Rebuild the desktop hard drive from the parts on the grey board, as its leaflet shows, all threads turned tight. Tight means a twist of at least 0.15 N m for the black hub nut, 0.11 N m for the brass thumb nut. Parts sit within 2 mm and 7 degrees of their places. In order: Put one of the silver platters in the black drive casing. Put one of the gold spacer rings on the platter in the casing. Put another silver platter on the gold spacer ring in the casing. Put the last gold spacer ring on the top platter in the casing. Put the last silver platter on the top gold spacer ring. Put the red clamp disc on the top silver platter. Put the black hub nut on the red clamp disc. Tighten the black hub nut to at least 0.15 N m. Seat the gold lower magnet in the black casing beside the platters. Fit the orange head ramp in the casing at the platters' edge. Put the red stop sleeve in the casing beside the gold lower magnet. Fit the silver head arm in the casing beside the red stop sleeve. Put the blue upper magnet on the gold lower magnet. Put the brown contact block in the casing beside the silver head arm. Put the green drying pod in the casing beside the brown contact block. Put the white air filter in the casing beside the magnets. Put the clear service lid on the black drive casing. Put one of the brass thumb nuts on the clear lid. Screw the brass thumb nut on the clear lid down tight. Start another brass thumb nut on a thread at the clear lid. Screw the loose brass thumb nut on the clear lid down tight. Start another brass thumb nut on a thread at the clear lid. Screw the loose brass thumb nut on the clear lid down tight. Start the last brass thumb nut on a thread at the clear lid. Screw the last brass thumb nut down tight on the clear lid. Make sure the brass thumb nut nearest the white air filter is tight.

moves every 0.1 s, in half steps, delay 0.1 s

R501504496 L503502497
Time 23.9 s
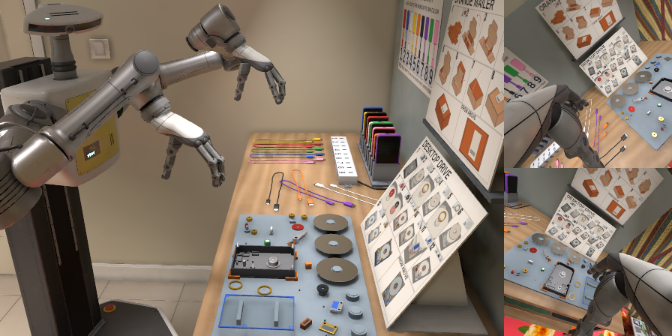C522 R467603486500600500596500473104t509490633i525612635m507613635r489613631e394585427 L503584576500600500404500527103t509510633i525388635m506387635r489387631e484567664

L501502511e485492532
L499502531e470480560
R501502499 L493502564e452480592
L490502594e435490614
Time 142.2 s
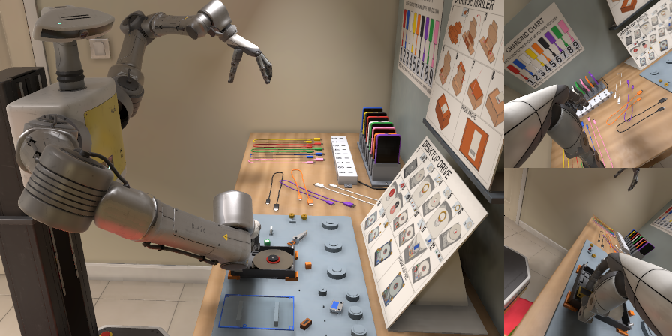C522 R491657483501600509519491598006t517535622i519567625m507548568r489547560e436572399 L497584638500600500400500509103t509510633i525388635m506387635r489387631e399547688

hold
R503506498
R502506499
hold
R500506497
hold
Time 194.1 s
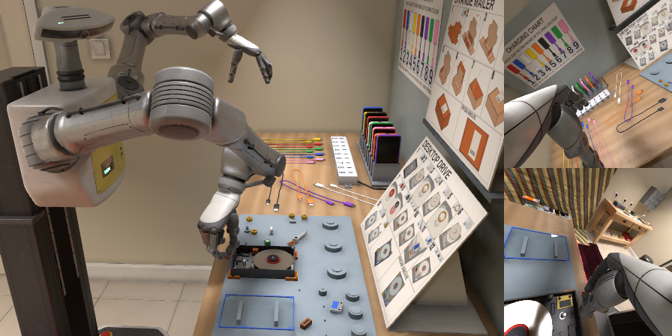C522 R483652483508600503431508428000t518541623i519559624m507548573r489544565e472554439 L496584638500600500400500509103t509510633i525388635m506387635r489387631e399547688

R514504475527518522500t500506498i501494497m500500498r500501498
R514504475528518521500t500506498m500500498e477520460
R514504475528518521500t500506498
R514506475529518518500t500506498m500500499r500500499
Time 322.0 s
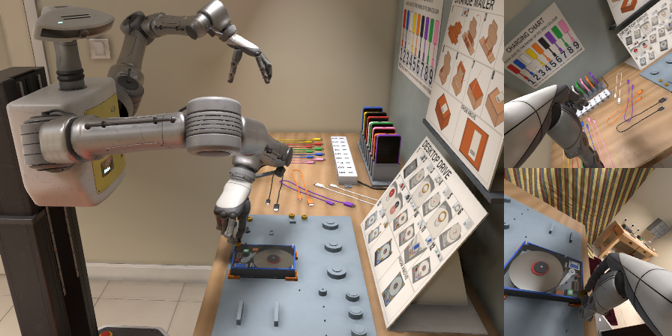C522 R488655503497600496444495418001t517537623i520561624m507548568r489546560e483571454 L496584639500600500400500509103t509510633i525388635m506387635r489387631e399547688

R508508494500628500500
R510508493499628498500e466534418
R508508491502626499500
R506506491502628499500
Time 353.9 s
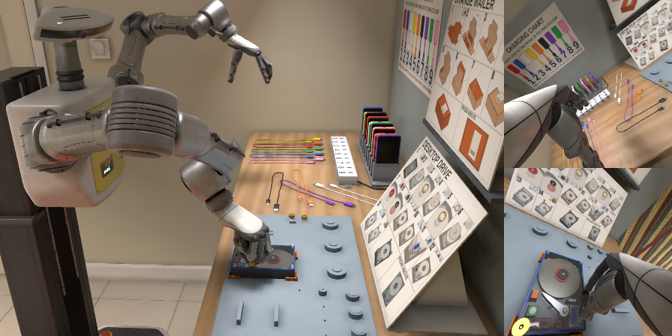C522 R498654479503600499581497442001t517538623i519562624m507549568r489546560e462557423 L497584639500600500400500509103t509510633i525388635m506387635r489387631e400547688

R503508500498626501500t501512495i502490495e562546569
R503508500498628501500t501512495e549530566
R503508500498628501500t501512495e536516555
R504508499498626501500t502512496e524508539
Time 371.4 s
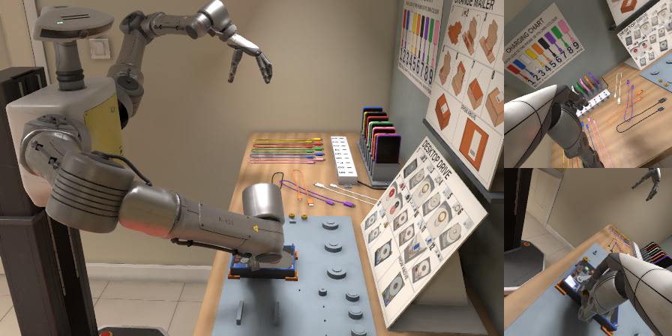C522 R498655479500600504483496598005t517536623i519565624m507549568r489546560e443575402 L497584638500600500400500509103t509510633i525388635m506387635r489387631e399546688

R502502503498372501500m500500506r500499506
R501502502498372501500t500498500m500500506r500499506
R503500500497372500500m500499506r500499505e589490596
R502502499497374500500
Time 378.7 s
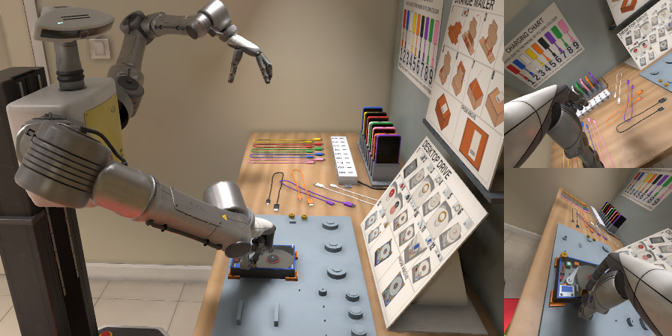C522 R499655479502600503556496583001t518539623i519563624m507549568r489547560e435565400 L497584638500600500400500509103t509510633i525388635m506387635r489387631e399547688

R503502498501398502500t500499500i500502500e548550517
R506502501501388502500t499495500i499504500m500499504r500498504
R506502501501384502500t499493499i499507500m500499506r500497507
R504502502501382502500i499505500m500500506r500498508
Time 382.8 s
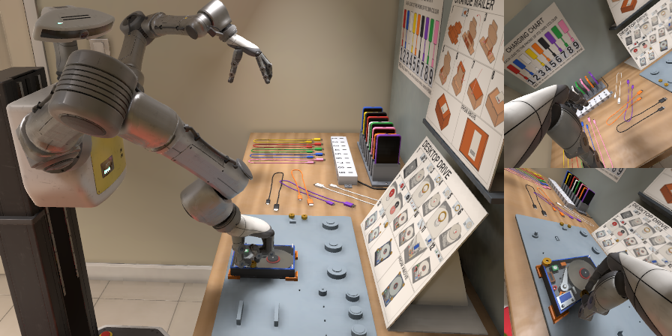C522 R498655479503600502587496549001t518538623i519563625m506547580r489544571e445543414 L496584638500600500400500509103t509510633i525388635m506387635r489387631e399547688

R502506499498534501500
R500506497498578501500t501506498m500500496r500500497
R498504497500606500500r500501497
R500504497502614499500m500500497
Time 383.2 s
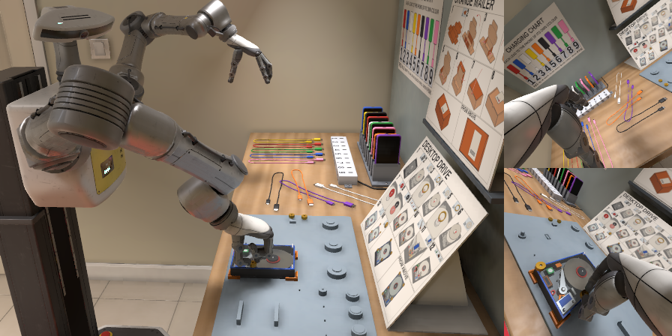C522 R498655479503600500597497526001t518538622i519562623m506547577r489544568e445549411 L496584638500600500400500509103t509510633i525388635m506387635r489387631e399547688

R500504500500616500500e600532573
R501506502500618500500t501508498i501495498m500501498r500500499
R501506502497618500500e600524600
R501506502497616500500t501510497i501493498m500501497r500501498e585522596
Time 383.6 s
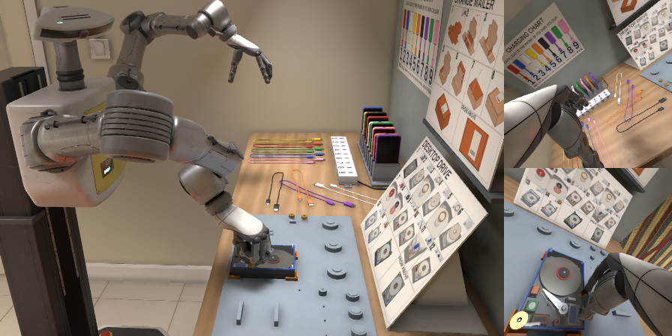C522 R498655478503600499585497448001t517537622i519561624m506547574r489545566e460558420 L497584638500600500400500509103t509510633i525388635m506387635r489387631e399546688

R503506500498616501500
R506506501498618501500t501511496i501492496m500500497r500501497
R504506499498618501500t501512495i501492495m500500498r500501497e541532554
R504506499498618501500e531506552
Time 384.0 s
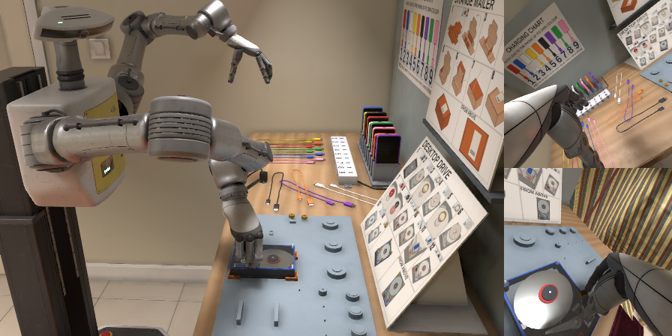C522 R497655479501600497520497402001t517537623i519561624m507548571r489546563e472564434 L496584639500600500400500509103t509510633i525388635m506387635r489387631e399547688

R506506501500616500500t501512496i501492496m500501498e521508534
R506506498500616500500
R505506496501616502500t501512496r500500499
R505506496500618500500
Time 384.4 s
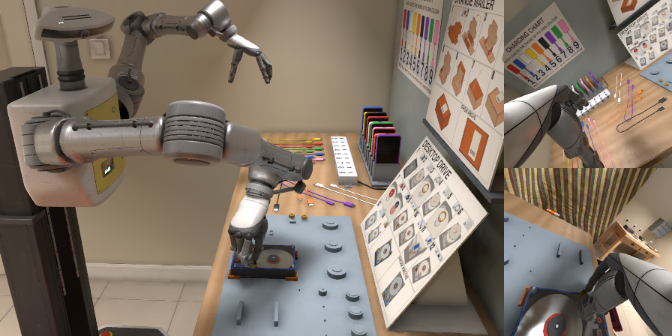C522 R497655480498600497442496419001t518538623i519561624m507549568r489546561e476568438 L497584639500600500400500509103t509510633i525388635m506387635r489387631e399547688

R506506495500618500500e482530463
R505506494500618500500e474520455
R505506494500616500500e461520442
R502506493501618502500t501511495e449524428 Le479492496
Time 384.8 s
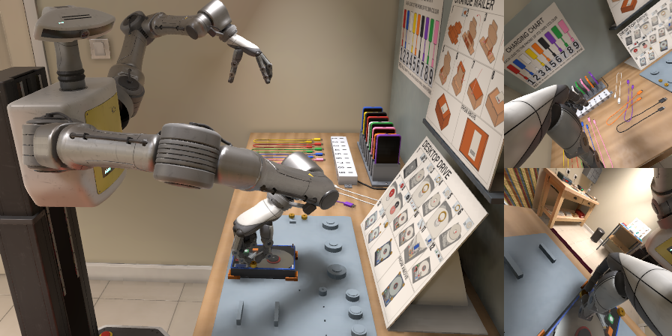C522 R498655480496600499401496488001t518538623i519562624m507549568r489546560e473575431 L497584639500600500400500509103t509510633i525388635m506387635r489387631e399547688

R502506493503618500500
R501506492503616500500
R501504492501584502500t501512495
R501504494501542502500t501512495
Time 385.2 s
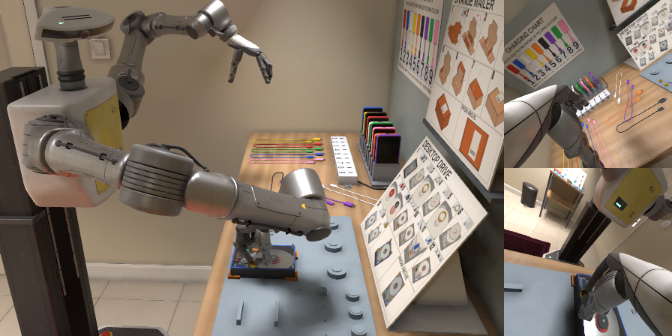C522 R498655480497600502417496556001t518538623i519562624m507549568r489546560e461579416 L497584638500600500400500509103t509510633i525388635m506387635r489387631e399547688

R502506496t501511496
Rt501511496
R502506496500502500500t501512495i502490495
R502506496500536500500t502519492i504483491m500499501r500500501
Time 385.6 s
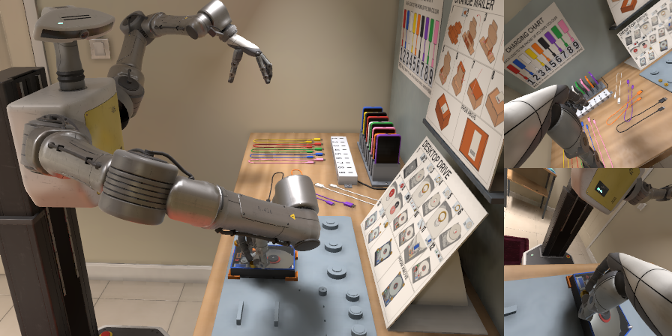C522 R498655480497600503436496577001t518538622i519562624m507549568r489546560e457579412 L497584639500600500400500509103t509510633i525388635m506387635r489387631e399547688

R501506494500582500500t503525488i505477486
R501506494502580499500t503525488
R501506494502542499500t503525488m500500499r500500499
Rt503525488
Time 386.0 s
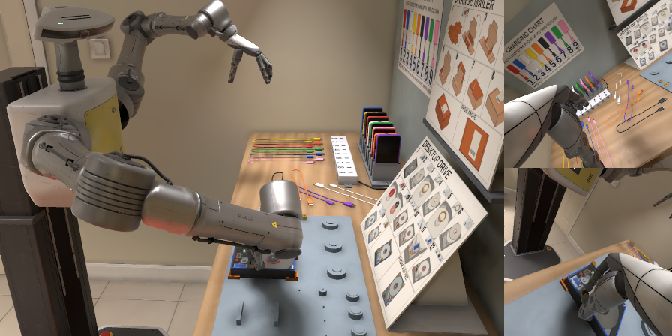C522 R499655479499600504470496595001t518538622i519562624m507548569r489546561e448578406 L496584638500600500400500509103t509510633i525388635m506387635r489387631e399547688

Rt502525488
R502506496501502502500t502525488
R502506496500536500500t502525488
R501506494500582500500t502525488
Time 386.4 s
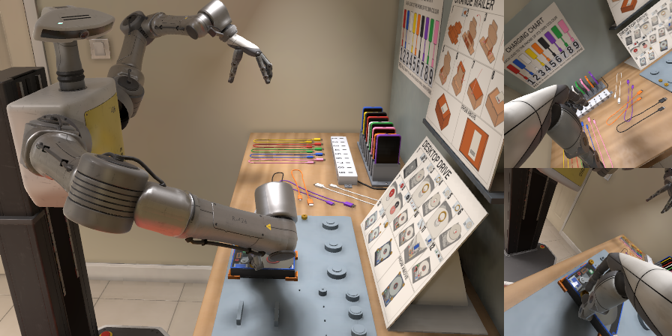C522 R499655479499600504475496597001t518539623i519562624m507548568r489546560e447577405 L497584639500600500400500509103t509510633i525388635m506387635r489387631e399547688

R501506494500582500500t502525488
R501506494503544500500t502525488
Rt502525487
Rt502525487
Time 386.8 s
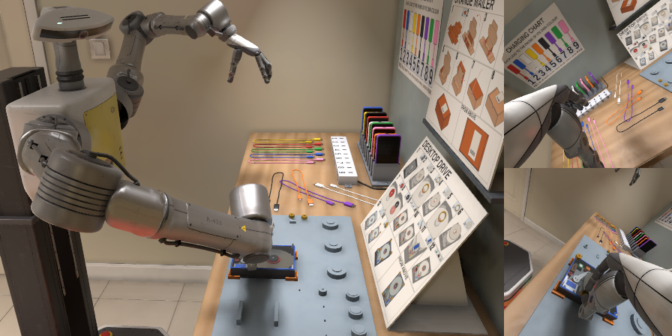C522 R499655479500600503516497599000t518539623i519563625m507548568r489546560e439574400 L496584638500600500400500509103t509510633i525388635m506387635r489387631e399547688

R500506497500502500500t502525487
R500506497500520500500t502525488
R502506496500542500500t502525487e486462498
R502506496500540500500t502525488
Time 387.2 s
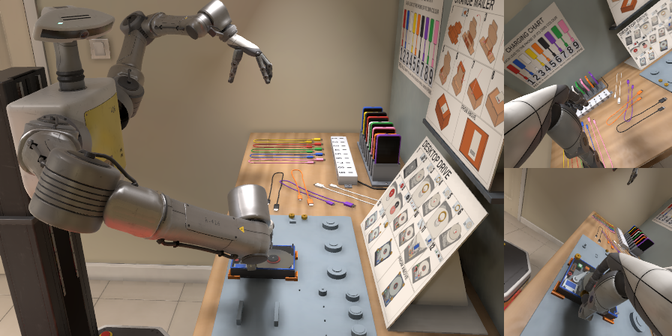C522 R499655479501600504522496597001t518539623i519562625m507548568r489546560e438573399 L497584638500600500400500509103t509510633i525388635m506387635r489387631e399547688

R500506497500522500500t502525487
Rt502525487
Rt502525487
Rt502523489i504479488
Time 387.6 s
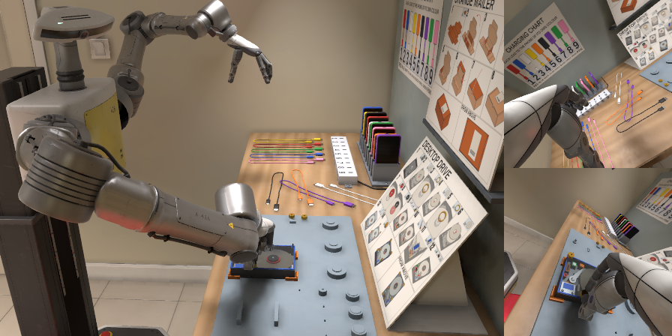C522 R499655479502600504539496592001t518538623i519562624m507548568r489546560e436569399 L497584638500600500400500509103t509510633i525388635m506387635r489387631e399547688

Rt501511496i502490495
R500504497501500502500t500499500i499500500
R500504497501468502500i500501500
R502502499498424501500i500501500
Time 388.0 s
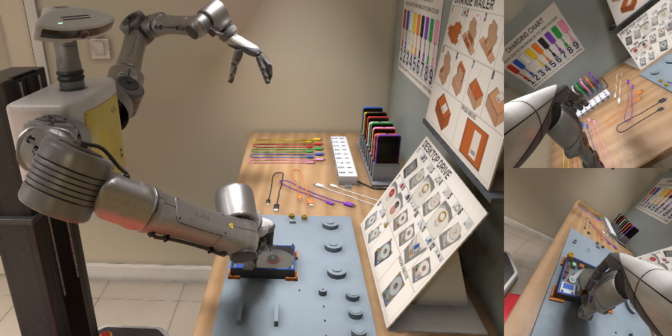C522 R499655479502600504539496592001t518538623i519562625m507548568r489546560e436569399 L497584638500600500400500509103t509510633i525388635m506387635r489387631e399547688

R503502500500392500500t500498500i500501500
R504502499500382500500t500497500i500502500m500500501r500499501
R503502500501380502500t499495499i499505499m500499506r500498505
R503500500498380501500t499494500i499507499m500498508r500499506
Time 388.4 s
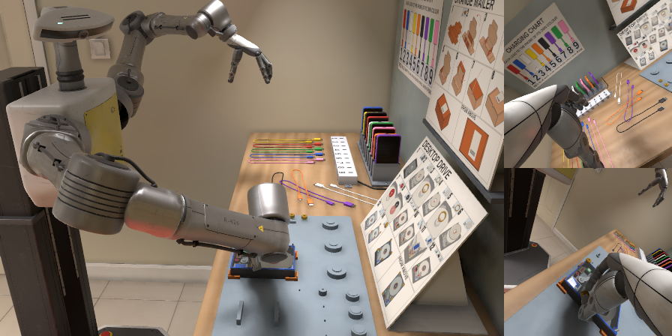C522 R498655479500600504474496597003t517536623i519564625m507548568r489546560e446577404 L497584638500600500400500509103t509510633i525388635m506387635r489387631e399547688

R502500503498380501500t499496500i499505499m500498508r500499506e594496585
R501502502498380501500m500500506r500499506
R501502502497380502500m500501504r500499505
R502502499496382501500m500500502
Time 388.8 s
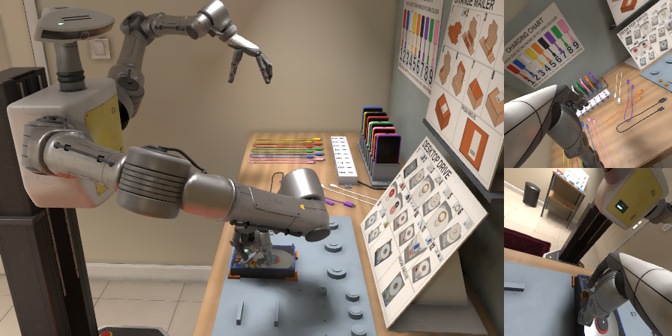C522 R498655479497600504411496545011t516531622i518571624m507546577r489544568e464579419 L497584638500600500400500509103t509510633i525388635m506387635r489387631e399547688

R502504499497382500500m500501502
R500506497497382500500e542470566
R502504499497414500500
R502502499497458500500
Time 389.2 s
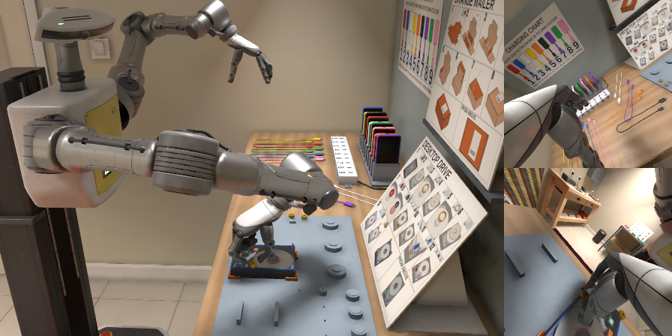C522 R498655479496600501403496474011t516531622i518571624m507547579r489544571e473576432 L497584638500600500400500509103t509510633i525388635m506387635r489387631e399547688

hold
hold
R504504499t500501500
R504504502500504500500t501505500i501496500
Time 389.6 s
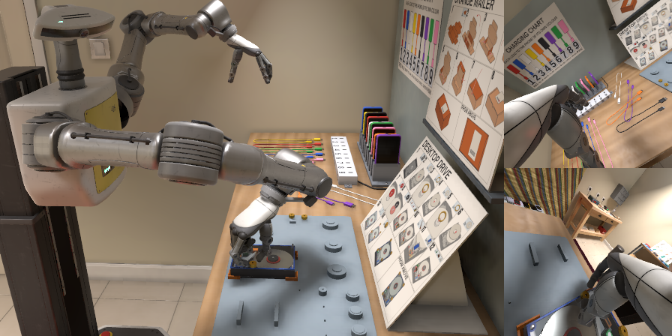C522 R498655479496600499415496448012t516531622i518571624m507547580r489544571e475574434 L497584638500600500400500509103t509510633i525388635m506387635r489387631e399546688

R504504502500524500500i501495500
R503504500500544500500t501506500
R502504496500536500500t501505500i500495500
R502504496t501505500i500495500
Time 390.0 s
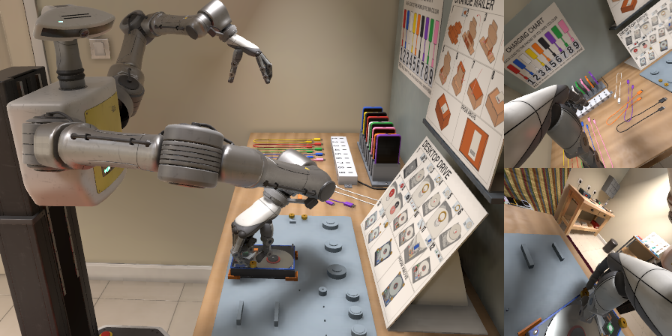C522 R498655480496600499408496462005t517536623i519567624m507547580r489544571e474576433 L497584639500600500400500509103t509510633i525388635m506387635r489387631e399546688

Rt500501500i500495500
Ri500497500
R502504499500508500500t501506497i501495497m500500499
R503504498500548500500m500500498r500500498
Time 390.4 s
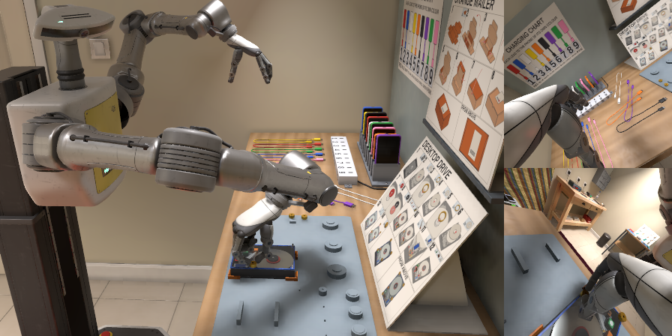C522 R498655480496600499405496468001t518538623i519563624m507547580r489544571e474576432 L497584638500600500400500509103t509510633i525388635m506387635r489387631e399546688

R505504496500586500500t501507498i501495498m500500497e475508464
R504504495501570502500t501508498i501495498r500500498
R502502496501532502500t501508498i501494498m500500498r500500498
Rt501509497i501493497m500500498
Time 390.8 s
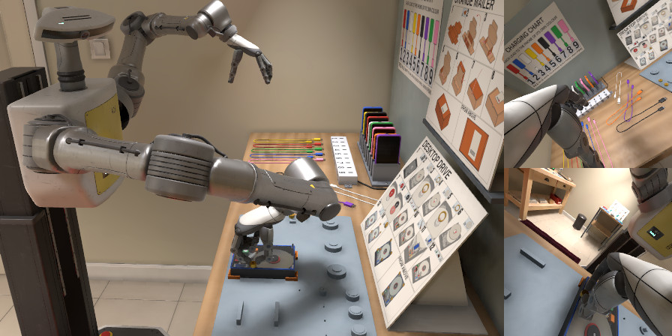C522 R498655480496600500400496509000t518539623i519563624m507547577r489544569e470578427 L496584638500600500400500509103t509510633i525388635m506387635r489387631e399547688

hold
R502504496502508499500t501510496i501491496m500500497r500501498
R502504496502548499500t501511496m500500497r500500497
R502504496500584500500t501512495i501490495m500500497r500501497
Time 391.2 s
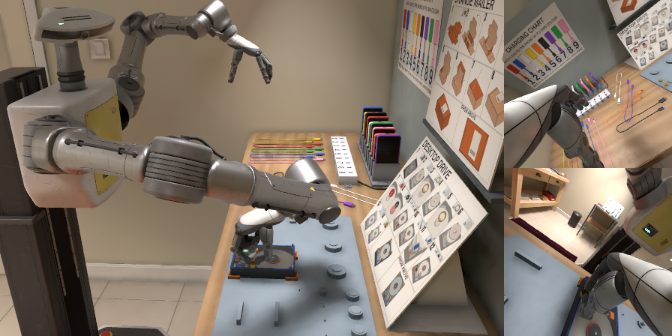C522 R498655480496600501401496514000t518539623i519563624m507547575r489544567e469578426 L497584639500600500400500509103t509510633i525388635m506387635r489387631e399547688

R504504495501570502500t501513495i502489495m500500497r500501497
R501504494501532502500t501514494i502489494
Rt502515494i503488494
Rt502516493i503487493
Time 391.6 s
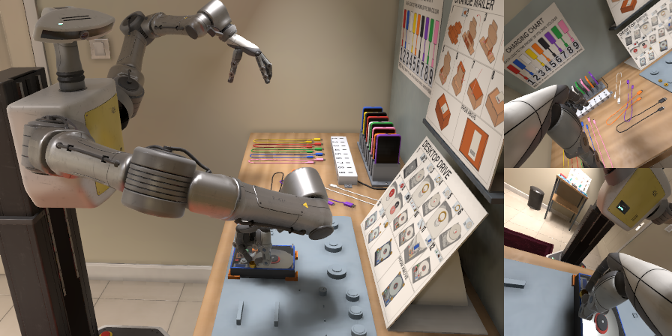C522 R498655480496600502415496552000t518539623i519562624m507547571r489545563e463580419 L496584638500600500400500509103t509510633i525388635m506387635r489387631e399547688

R500504497500508500500t502516493
R501504494500548500500t502517493i502485492
R501504494500586500500t502518493
R500504493500570500500t502519492i501484491
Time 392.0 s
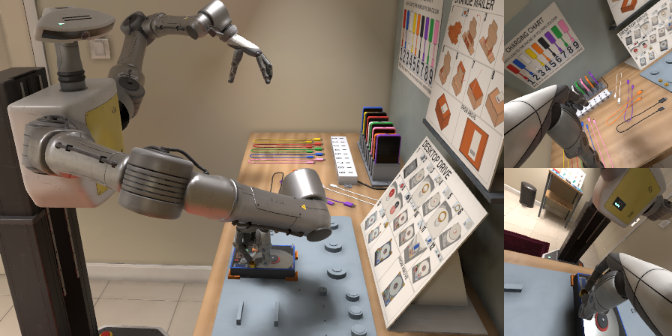C522 R499655480496600502418496557000t518539623i520563624m507547571r489545563e461580416 L497584639500600500400500509103t509510633i525388635m506387635r489387631e399547688

R499504496503532500500t503519492i502484491
Rt503520491i504483490
Rt503521491r500500499
Rt502516493i501486492
